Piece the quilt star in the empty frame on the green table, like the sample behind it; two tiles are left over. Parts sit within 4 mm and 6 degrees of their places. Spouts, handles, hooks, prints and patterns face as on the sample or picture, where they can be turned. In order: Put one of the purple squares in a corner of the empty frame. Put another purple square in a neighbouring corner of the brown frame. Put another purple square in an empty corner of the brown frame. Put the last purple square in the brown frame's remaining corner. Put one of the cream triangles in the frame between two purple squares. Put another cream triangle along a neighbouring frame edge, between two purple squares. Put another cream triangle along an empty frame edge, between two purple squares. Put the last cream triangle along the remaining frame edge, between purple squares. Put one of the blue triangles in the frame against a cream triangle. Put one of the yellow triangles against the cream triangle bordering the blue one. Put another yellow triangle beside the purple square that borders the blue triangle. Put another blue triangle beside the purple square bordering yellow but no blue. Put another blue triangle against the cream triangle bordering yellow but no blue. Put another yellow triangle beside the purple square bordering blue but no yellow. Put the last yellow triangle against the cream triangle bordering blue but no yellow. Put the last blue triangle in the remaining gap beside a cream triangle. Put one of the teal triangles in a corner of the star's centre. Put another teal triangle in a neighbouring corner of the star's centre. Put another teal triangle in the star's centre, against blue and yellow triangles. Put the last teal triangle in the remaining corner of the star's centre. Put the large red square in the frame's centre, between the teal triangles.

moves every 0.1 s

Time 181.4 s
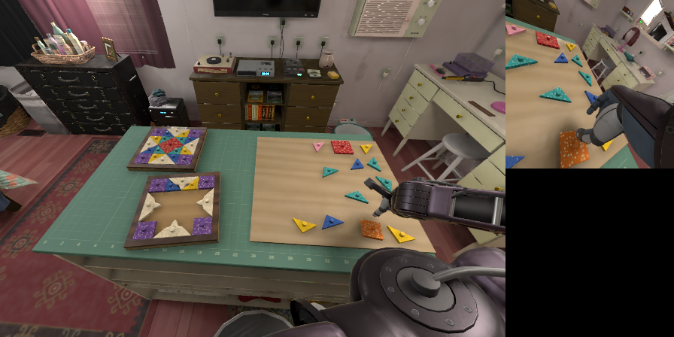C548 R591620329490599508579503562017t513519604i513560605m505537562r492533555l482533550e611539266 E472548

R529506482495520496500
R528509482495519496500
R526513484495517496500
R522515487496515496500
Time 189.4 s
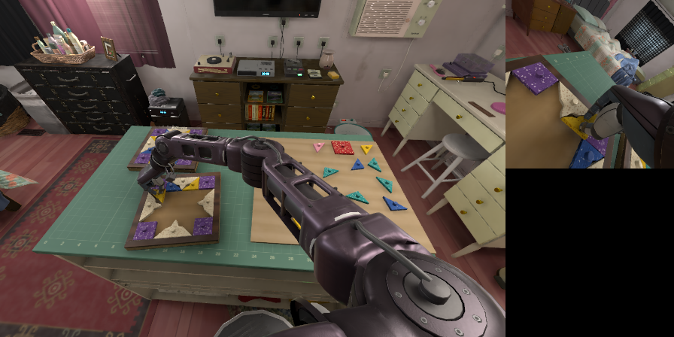C548 R424627348501600500401501484000t512530604i513548605m505537560r492534554l482533549e507573329 E472548

R499510502
R499509502
R497507503
R495505503
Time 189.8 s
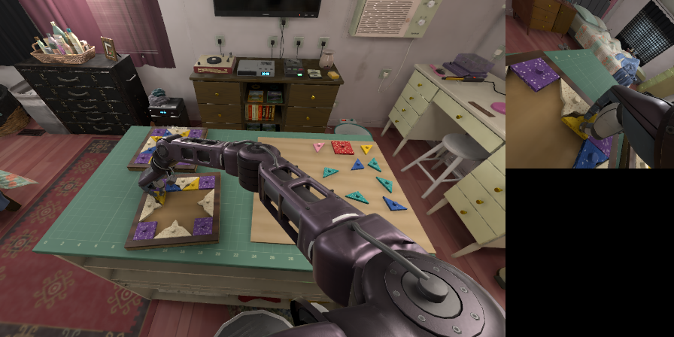C548 R424630349501600500401501484000t512530604i513548605m505537560r492534554l482533549e505575328 E472548

R495505503t501502500
R498506503
R499506502
hold
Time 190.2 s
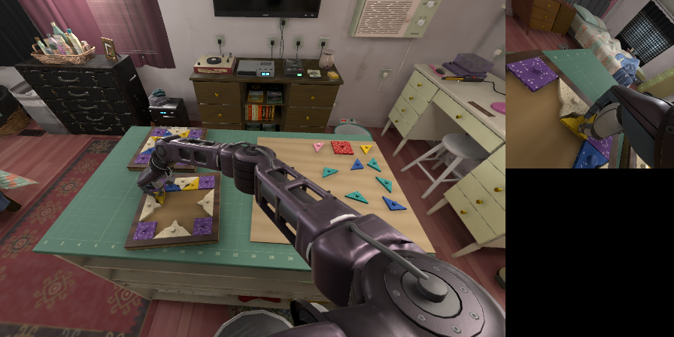C548 R422631349500600500401500484003t513527605i513548605m505537560r492534554l482533549e502575327 E472548

hold
Rt500502500i500499500
R500504502t500501500i500500501
Rt500498500i500502500
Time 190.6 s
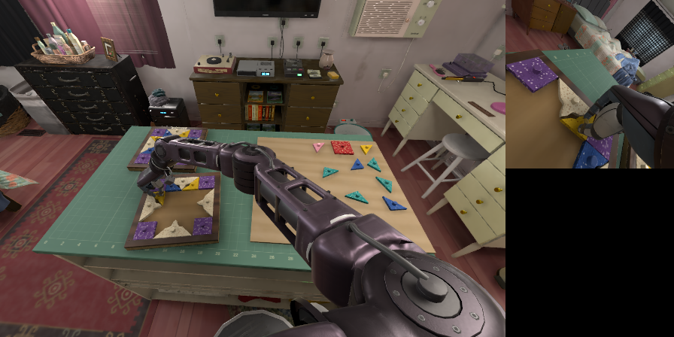C548 R422631349500600500401501484004t513526605i513548606m505537560r492534554l482533549e502575327 E472548

R500504502t500496500i499504500
R500503502t500491499i499512499m500500501
R500501502t499490499i499512499r500500501l500500501
R502494502t500491499m500500501
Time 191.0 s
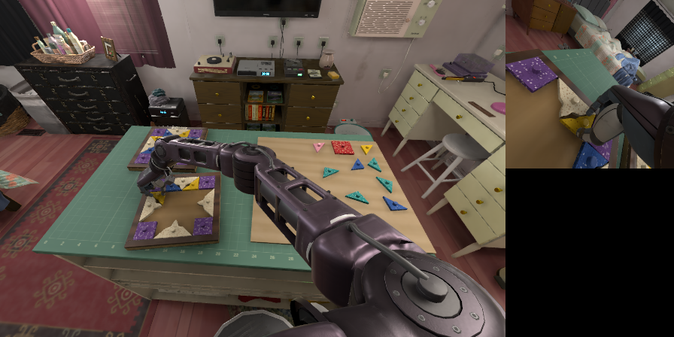C548 R422631349501600500401501484015t513520605i513557605m505537561r492534554l482533549e502575326 E472548

R506485503t500497499i500505500m500500501r500500501e511487510
R519479507500502500500t500501500i500500501r500500501e527485516
R534479511500504500500t500503501e541487519
R546484514499505500500e551490517
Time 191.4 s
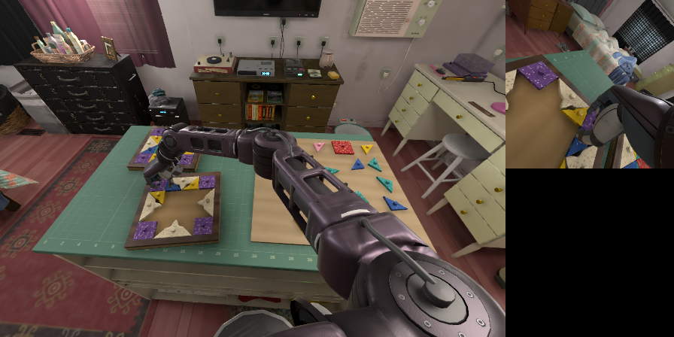C548 R432622352501600501401501487018t513518605i513561605m505537562r492534555l482533550e513570332 E472548

R553491515499505500500e555492513
R555496515499505500500t500501500e555495508
R556499514499505500500e555497503
R556501512499505500500e554496499
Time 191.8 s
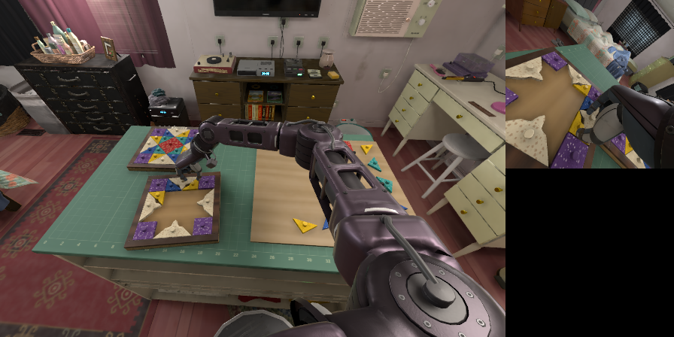C548 R455620357500600500400500495017t513519605i513560606m505537562r492534555l482533550e536568336 E472548

R556502509500506500500
R557502507500506500500
R557502505499505500500
R557501501499505499500
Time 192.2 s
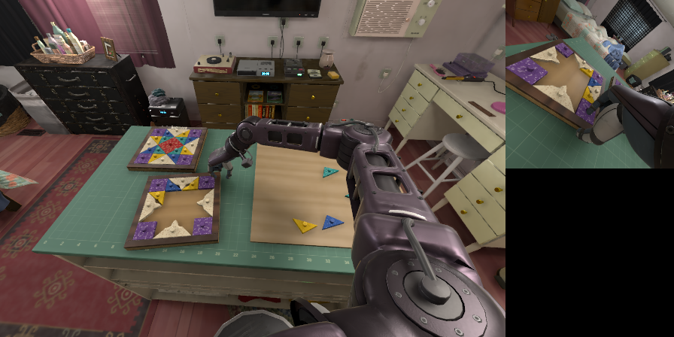C548 R478620359500600500400500503017t513519605i513560606m505537562r492534555l482533550e558566333 E472548

R557502498499505499500
R557501495499505500500
R557502492499506500500
R556501488500506500500
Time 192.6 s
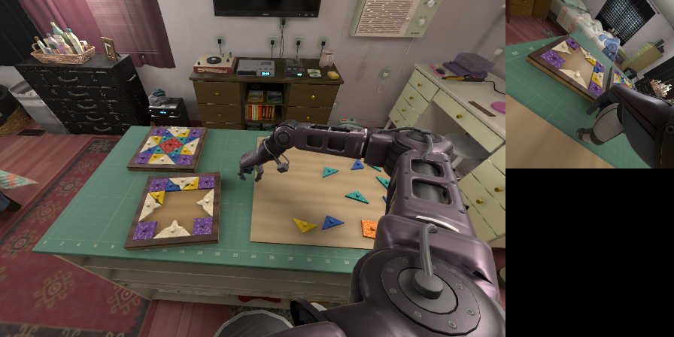C548 R502620356500600500401500512017t513519605i513560606m505537562r492534555l482533550e578563324 E472548

R555501486500505500500
R553501483499505500500
R553502480499505500500
R552502478499505499500
